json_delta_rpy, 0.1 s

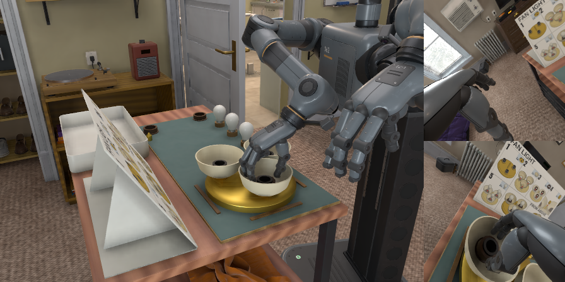R 416 283 86, 5 1 -100, 100 4 5, 48, tips 10 16 123, 27 81 125, 6 80 125, -14 43 56. L 352 572 277, 0 0 -100, -94 -35 1, 96, tips 17 13 122, 29 -106 123, 6 -107 125, -18 -107 121. Camera 630 1012 518, -11 -90 -41, -99 13 -3

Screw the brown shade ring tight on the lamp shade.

{"right": {"position": {"x": 1.5, "y": -3.6, "z": 19.2}, "rotation": {"roll": 0.0, "pitch": 0.0, "yaw": 0.6}, "grip": 0.58, "thumb": {"thumb_x": 2.1, "thumb_y": -0.2, "thumb_z": 0.0}, "index": {"index_x": 0.1, "index_y": -1.0, "index_z": 0.0}, "middle": {"middle_x": 0.0, "middle_y": -1.0, "middle_z": 0.0}, "ring": {"ring_x": 0.0, "ring_y": -0.1, "ring_z": 2.1}}}
